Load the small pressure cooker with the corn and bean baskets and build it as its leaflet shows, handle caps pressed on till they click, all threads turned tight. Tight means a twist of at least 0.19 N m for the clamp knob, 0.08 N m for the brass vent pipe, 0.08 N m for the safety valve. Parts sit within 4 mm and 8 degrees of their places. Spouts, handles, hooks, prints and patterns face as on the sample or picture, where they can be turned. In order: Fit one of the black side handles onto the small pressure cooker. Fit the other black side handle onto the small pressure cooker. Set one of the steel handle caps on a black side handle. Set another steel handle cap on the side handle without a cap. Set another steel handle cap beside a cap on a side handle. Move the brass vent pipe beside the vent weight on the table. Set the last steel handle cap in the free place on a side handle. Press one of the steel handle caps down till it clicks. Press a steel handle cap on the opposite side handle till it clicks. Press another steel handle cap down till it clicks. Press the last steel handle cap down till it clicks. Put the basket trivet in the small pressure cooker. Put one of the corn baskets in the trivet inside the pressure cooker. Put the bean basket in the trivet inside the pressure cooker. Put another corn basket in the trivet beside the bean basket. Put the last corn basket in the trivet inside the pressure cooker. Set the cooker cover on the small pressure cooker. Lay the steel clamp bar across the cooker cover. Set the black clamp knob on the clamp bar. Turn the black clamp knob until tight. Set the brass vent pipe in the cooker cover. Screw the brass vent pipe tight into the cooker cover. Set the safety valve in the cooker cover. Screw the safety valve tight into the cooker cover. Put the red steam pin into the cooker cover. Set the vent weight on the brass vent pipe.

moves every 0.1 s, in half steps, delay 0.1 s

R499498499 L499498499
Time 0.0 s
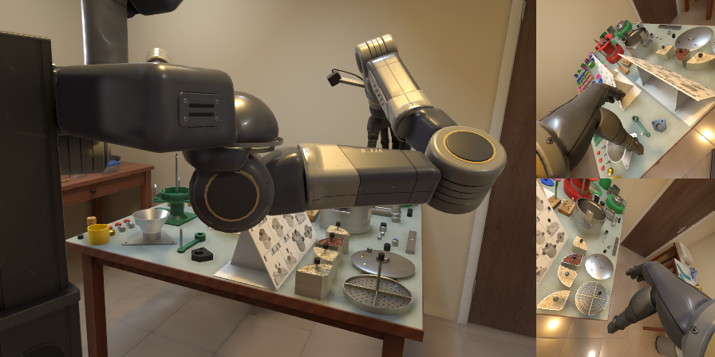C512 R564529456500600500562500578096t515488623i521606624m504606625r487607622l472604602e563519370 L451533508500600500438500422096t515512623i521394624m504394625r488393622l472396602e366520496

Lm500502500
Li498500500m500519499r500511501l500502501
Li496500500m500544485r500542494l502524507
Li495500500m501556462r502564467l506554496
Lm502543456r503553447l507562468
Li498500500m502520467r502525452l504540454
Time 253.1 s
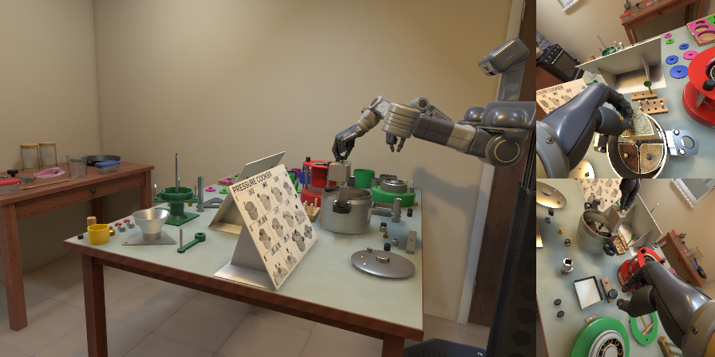C512 R651550673500600500405500469006t515532625i516561625m506544574r490540566l478539559e740538685 L577554615499598520600500501007t514464625i524444625m506441627r490457556l478458551e599510525

L503522497
hold
L502498496
hold
hold
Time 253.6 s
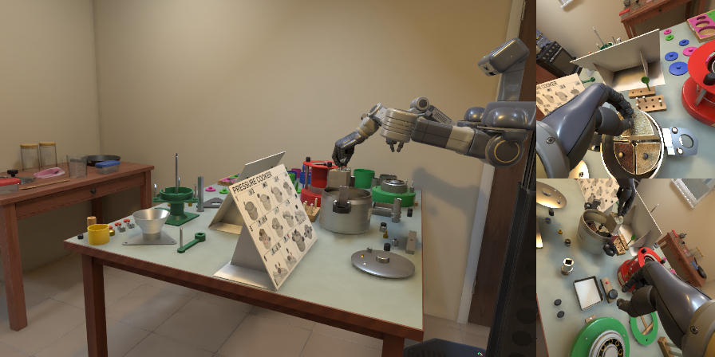C512 R651550673500600500405500469006t515532625i516561625m506544574r490540566l478539559e740538685 L578559615500598521600500502007t514464625i524444625m506441627r490457556l478458551e599514527

hold
hold
L500498494t500484495m499512494
hold
hold
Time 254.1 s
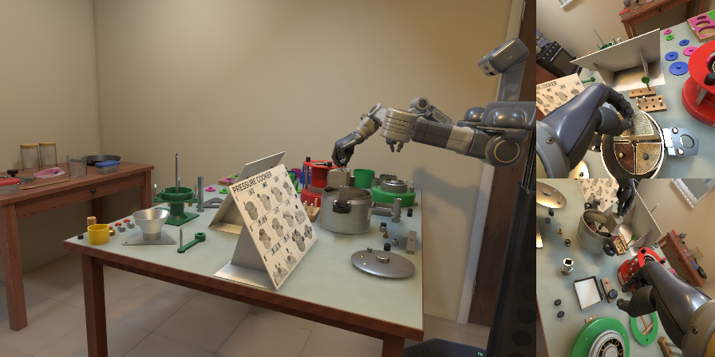C512 R651550673500600500405500469006t515532625i516561625m506544574r490540566l478539559e740539685 L577559615500598521600500502007t514464625i524445625m506441626r490457556l478458551e599514526

hold
L501504501494504506500
L500514506487508510500
L501532504490506507500
L503548500
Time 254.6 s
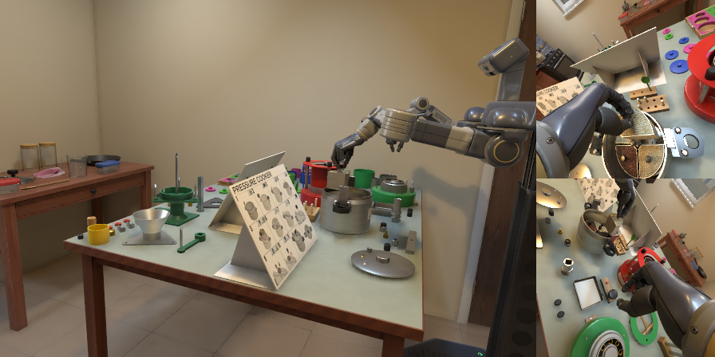C512 R651550673500600500405500469006t515532625i516561625m506544574r490540566l478539559e740539685 L577563616496599514600504498007t514464625i524445625m506441626r490457556l478458551e599515529

L502558496e496526498
L500566494e497526503
L500568497e497532503
L501564499e498536507
L503552497503500500500e499530501
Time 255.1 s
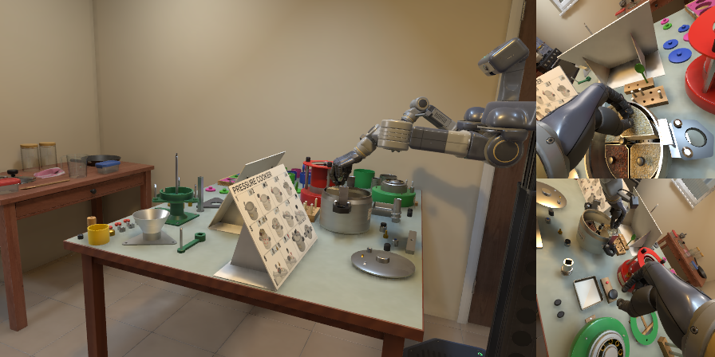C512 R651550673500600500405500469006t515532625i516561625m506544574r490540566l478539559e740538685 L577580616496599514600504498007t514464625i524445625m506441626r490457556l478458551e598522530

L503540494506500503500e499524499
L503534492507500504500
L504530490508500503500
L504524490
L504516490501500501500
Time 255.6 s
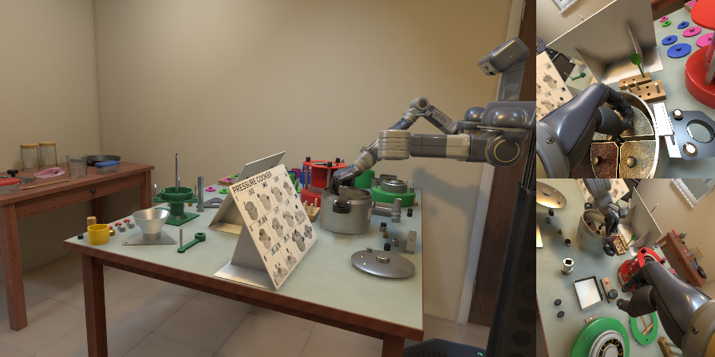C512 R651550673500600500405500469006t515532625i516561625m506544574r490540566l478539559e740538685 L577592615494598520600506498007t514464625i524445625m506441626r490457556l478458551e598529528

L504508496497500500500
L501504501494500497500
L498502504493500496500
L498502504494500497500
L499500501
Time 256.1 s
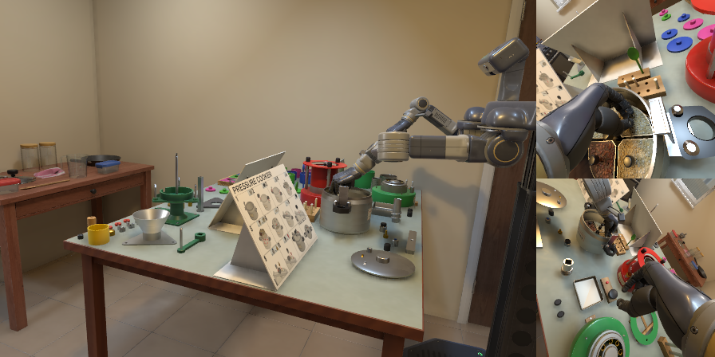C512 R651550673500600500405500469006t515532625i516561625m506544574r490540566l478539559e740538685 L577594616496599515600504498007t514464625i524445625m506441626r490457556l478458551e598531530

hold
hold
L503498497t499488496i499505498m500509496
L501498499t500496499i500502500m500503499
Lt500501500i500499500m500499500
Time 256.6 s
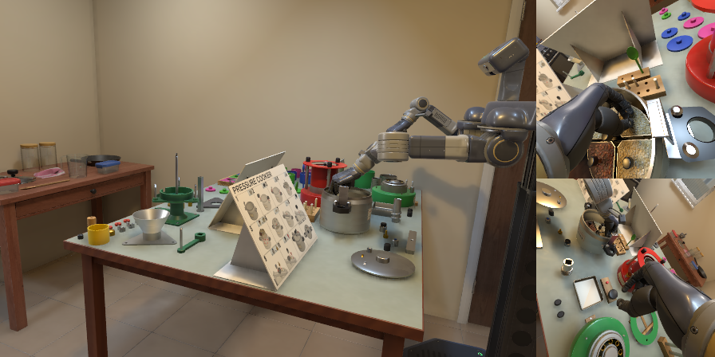C512 R651550673500600500405500469006t515532625i516561625m506544574r490540566l478539559e740538685 L577595616496599515600504498007t514464625i524445625m506441626r490457556l478458551e598531530

Lt500502500i500497500m500498500
Lt500503500i500496500m500497500
Lt500504500i500496500m500496500
Lt501506499i500493500m500494499r500502504l500501504
Lt501504499m500497499l500501503
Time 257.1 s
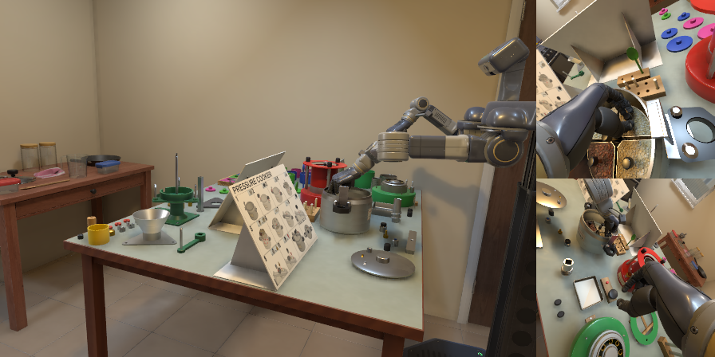C512 R651550673500600500405500469006t515532625i516561625m506544574r490540566l478539559e740538685 L577595616496599515600504498016t514469625i524440626m506436627r490457556l478458551e598531530

Lm500499499r500502507l501502506
Ll500501503
Ll500500503
Lt500499500r500500502l500500502
Lr500500502
Lr500500502
Ll501500501
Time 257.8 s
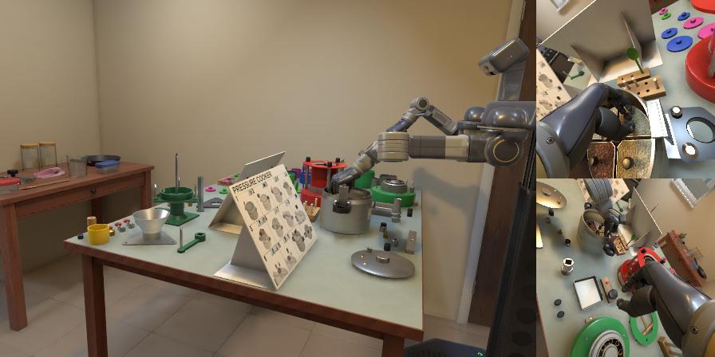C512 R651550673500600500405500469006t515532625i516561625m506544574r490540566l478539559e740538685 L577595616496599515600504498022t515471624i524435625m506434626r490459564l478460558e598531530

R502500496t500496500i499504500 Lr500501501
R496502484t500488500i499513500 L502486496m500501500
R489508469t500481500i499520500 L502470496l500501501e499476501
R483514447500498500500i500516500 L500444497497502500500
R478520427 L501420499497506500500
R471526412500498500500e467494515 L502406493499508499500
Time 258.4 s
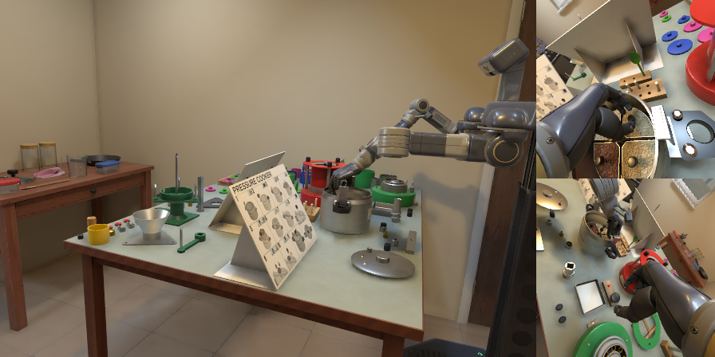C512 R648552667500600500405500468031t515516625i515579625m506544574r490540566l478539559e738539686 L577588616496599514600504497021t515471624i524435625m506435626r490460566l479461560e598526530

R468528403500496500500i500501500e457486519 L500402480499510499500
R467530402e446484521 L501412458497512500500
R467530402500498500500e429480521 L500426434497512500500
R467528402500496500500e417478521 L501448414496510498500
R467528402 L501468402496510498500
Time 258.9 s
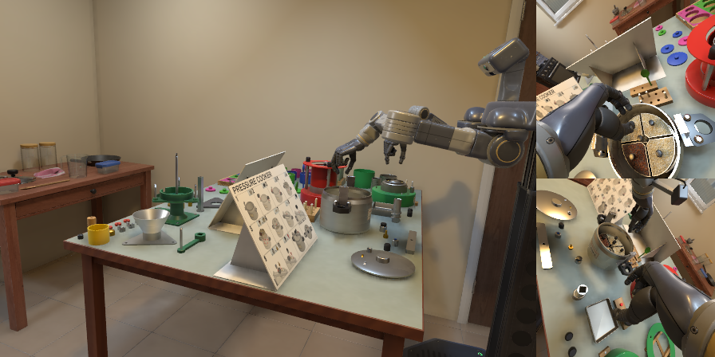C512 R639560641501600500406501466035t515512625i515581625m506544574r490540566l478539559e724535691 L577564607498599512599504487021t515471624i524435625m506435626r490460566l478461560e598514518

R467530402500498503500 L502480398497510500500e521490394
R467528402500498503500 L501484397497510500500
R468528403500498500500 L502486395497510500500
R468530403500498500500e369486473 L502486395497510500500e538538398
R467530402499498501500e374494460 L501486397497510500500
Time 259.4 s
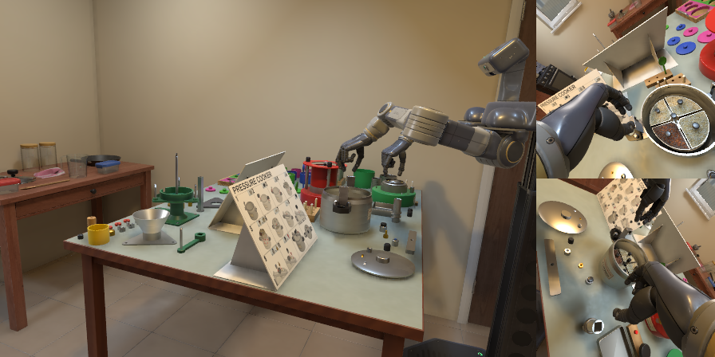C512 R630568615501600500407501463035t515512625i515581625m506544574r490540566l478539559e693529692 L577558579499600509597503478021t515471624i524435625m506435626r490460566l478461560e605512489

R467528402499498501500e378500448 L500486395496510498500
R468528403500496500500e385506438 L501484397496510498500
R470530405e396510428 L502484398497510500500
R470530405499498501500e408516422 L504486397497508500500
R467528404500498503500e418518418 L502486398497508500500
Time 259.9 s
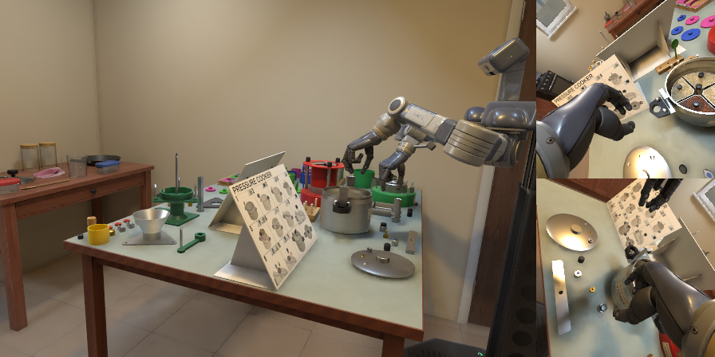C512 R620577587501600500408501461035t515512625i515581625m506544574r490540566l478539559e659529676 L577554550500600507595502468021t515471624i524435625m506435626r490460566l478461560e623520463

R468530406500496503500e430516415 L502486398497510500500
R468530406e440514414 L502486398497510500500
R468528406500498500500e448516411 L502484398496510501500
R468528406500496500500e458518413 L504484400494510500500
R468530406499496501500e467518410 L504486400496510498500
